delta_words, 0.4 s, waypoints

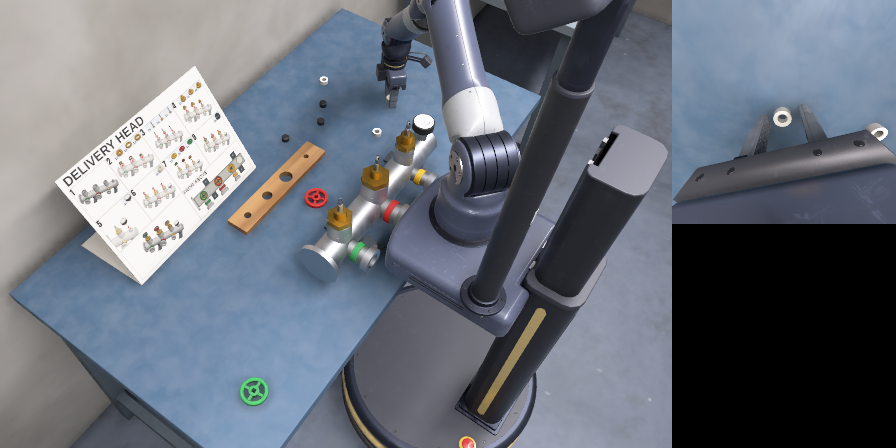R 175 1212 1312, 1 100 0, 16 -1 -99, 44. Base. Camera 2026, 1 81 58, 100 -2 0

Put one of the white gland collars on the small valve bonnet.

R down 1 tipaway 0 close 42 B500500500
